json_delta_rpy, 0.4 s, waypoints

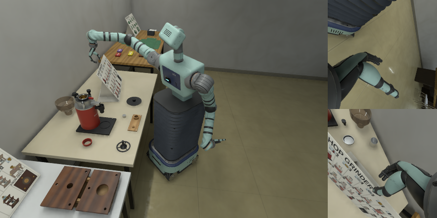R 397 -639 1012, -45 22 -87, 78 -37 -50, 30, tips 12 18 105, 18 60 105, 3 61 106. L -130 396 583, -89 44 7, 31 49 82, 81, tips 13 10 103, 18 -89 104, 3 -90 105. Base. Camera 882 800 1633, -52 -59 -62, -77 63 5

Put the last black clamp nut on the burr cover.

{"right": {"position": {"x": 1.4, "y": 1.0, "z": 1.6}, "rotation": {"roll": -0.2, "pitch": -0.2, "yaw": 0.3}, "grip": 0.38, "thumb": {"thumb_x": 0.0, "thumb_y": -1.0, "thumb_z": 0.0}, "index": {"index_x": 0.0, "index_y": 1.0, "index_z": 0.0}, "middle": {"middle_x": 0.0, "middle_y": 1.0, "middle_z": 0.0}}, "left": {"position": {"x": -0.4, "y": -0.1, "z": -0.1}, "rotation": {"roll": -0.1, "pitch": -0.1, "yaw": 0.0}}, "base": {"forward": -0.2, "left": -0.1, "turn_left": 0.0}}
